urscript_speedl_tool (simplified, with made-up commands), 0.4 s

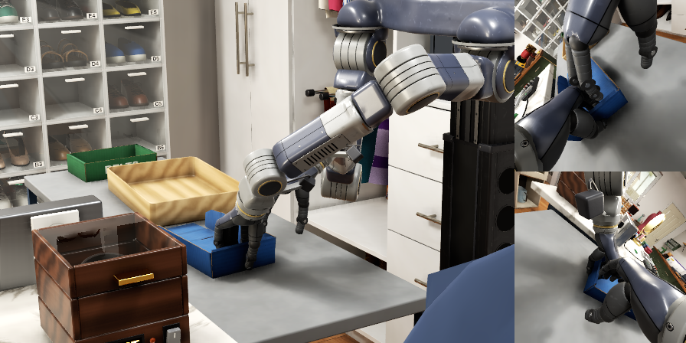R 35 536 1618, -17 98 -11, -84 -20 -50, 76, tips 15 2 124, 21 93 125, 4 92 125, -12 93 122, -27 92 108. L -32 590 1567, 0 100 1, 44 1 -90, 2, tips 15 -40 123, 22 -58 125, 4 -56 125, -12 -55 121, -27 -58 109. Base. Camera 1466, -1 25 97, 100 2 0

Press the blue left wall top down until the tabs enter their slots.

right: speedl(in_tool([-0.004, -0.004, 0.007, 0.00, 0.00, 0.00]), a=5)
right: rq_move(54)
right: set_thumb([0.000, 0.000, 0.000])
right: set_index([0.000, 0.000, 0.000])
right: set_middle([0.000, 0.000, 0.000])
right: set_ring([0.000, 0.000, 0.000])
right: set_little([0.000, 0.000, 0.000])
left: speedl(in_tool([0.006, -0.001, 0.001, 0.00, 0.00, 0.00]), a=5)
left: rq_move(254)
left: set_thumb([0.000, 0.000, 0.000])
left: set_index([0.000, 0.000, 0.000])
left: set_middle([0.000, 0.000, 0.000])
left: set_ring([-0.003, -0.003, 0.001])
left: set_little([0.000, 0.000, 0.000])
set_base([0.000, 0.000, 0.000])
